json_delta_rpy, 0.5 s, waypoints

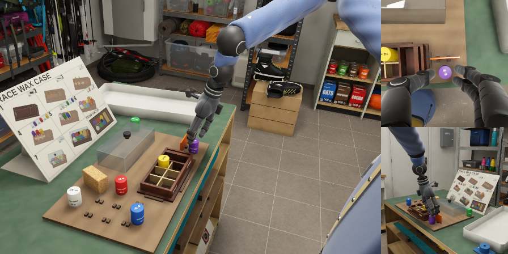R 698 -204 89, 26 7 -96, 23 -97 -1, 41, tips 0 -33 176, 15 31 178, -15 31 178. Camera 146 590 687, 51 -70 -51, -79 -61 6

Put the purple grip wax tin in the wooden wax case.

{"arm": {"position": {"x": -1.6, "y": -0.8, "z": -21.7}, "rotation": {"roll": 0.0, "pitch": -0.3, "yaw": 0.0}, "thumb": {"thumb_x": 0.0, "thumb_y": -0.4, "thumb_z": -0.1}, "index": {"index_x": 0.0, "index_y": 0.1, "index_z": -0.1}, "middle": {"middle_x": 0.0, "middle_y": 0.6, "middle_z": -0.1}}}
